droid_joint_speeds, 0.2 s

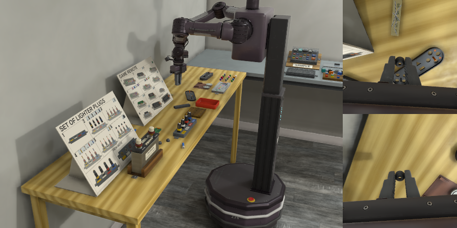R joints 98 31 -125 69 -63 16 4, 587 -268 905, 0 0 -100, -81 -58 0, 17. L joints 93 11 -115 84 -66 5 146, 484 19 892, 0 0 -100, -31 -95 0, 17. Torso joints 783. Base. Camera -359 2138 1661, 35 -85 -40, -92 -39 1

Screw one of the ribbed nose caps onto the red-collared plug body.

[-0.01, -0.01, -0.01, -0.04, 0.01, 0.02, -0.02, 0.88, -0.01, -0.02, 0.00, -0.04, 0.00, 0.01, -0.01, 0.89, 0.000, -0.091, 0.204, 0.01]
